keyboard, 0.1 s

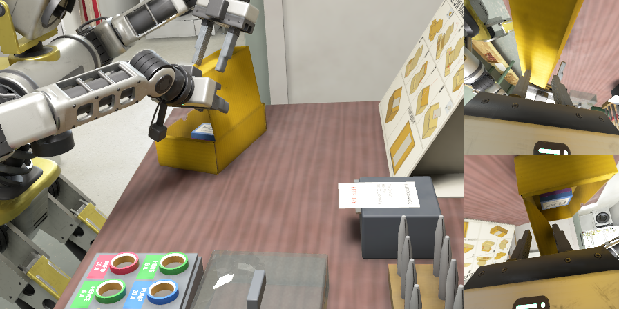R -80 431 1144, 38 58 72, -89 2 45, 43. L -76 355 1175, -40 85 -34, 82 17 -54, 42. Base. Camera 1377, -4 42 90, 100 9 0

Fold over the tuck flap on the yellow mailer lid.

R> a8 r1 s16 e1 L> x1
